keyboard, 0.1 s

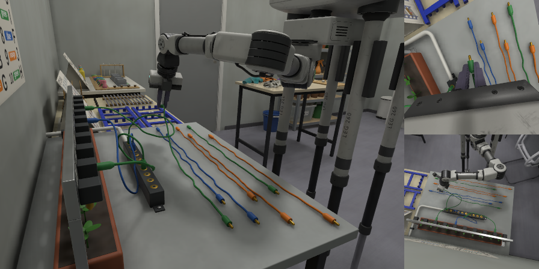R -142 217 946, -18 94 27, 95 10 29, 12. Base. Camera 370, 1 33 94, 100 -3 0

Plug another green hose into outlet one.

> d15 f4 s21 k5 e2 x12
